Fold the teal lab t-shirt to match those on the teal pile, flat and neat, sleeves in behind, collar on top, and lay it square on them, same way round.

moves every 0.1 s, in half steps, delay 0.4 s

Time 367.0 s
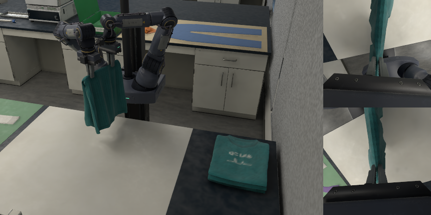C532 R415681606498600502581502442005e373644667 L438681637498600501419498559007e511626667

R511482534505532503500 L539484500505532503500
R512482536505534503500 L539482500507534503500
R514488538507534503500 L537488501505534503500
R516494540507534505500 L537494503507534503500
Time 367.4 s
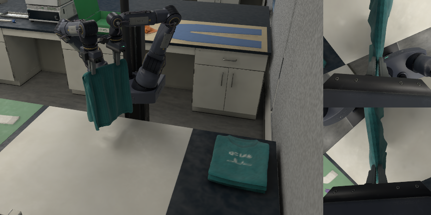C532 R417678611497600504567505425005e374641669 L445678636497600502433496574007e516625674

R516496540507532505500 L537498503507532503500
R517498541509532502500 L537498501507532503500
R519498543509532502500 L533498501509532502500
R519498543509530502500 L529498502509532502500
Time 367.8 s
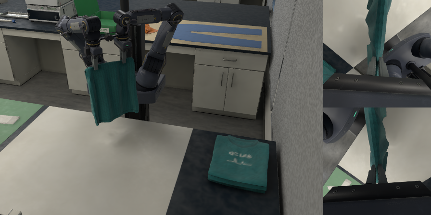C532 R420676618496600509546510412005e375638672 L454675636495600507454491588007e518624680

R521498541509530502500e499496504 L527500503508530500500
R520498539510528500500 L525498503508528500500
R518500537510526500500 L523498503508526500500
R517498535508524500500 L521498504508524500500
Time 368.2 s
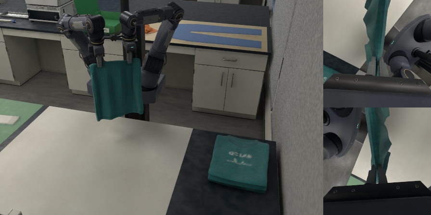C532 R424675626496599516523516404005e376636675 L461675635496599515476485596007e518624683

R519498535508524500500 L521498504508524500500
R519498533508522500500 L517500505508522500500
R516498529508520498500 L515500505508520498500
R516498527508518498500 L513498503508518498500
